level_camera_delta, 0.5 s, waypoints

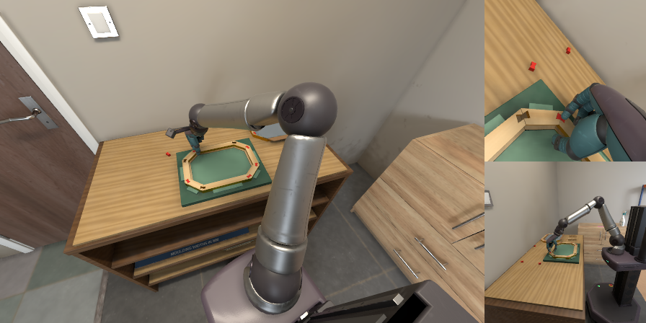R -197 532 566, 4 100 -6, -57 7 82, 14, tips 15 26 125, 15 68 125, 7 43 74, -10 40 66, -21 39 59. Base. Camera 603, 0 73 68, 100 0 0

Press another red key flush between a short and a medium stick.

R433478575502487502501t500500500i500500500m500500500r500500500l500500500 B500500500
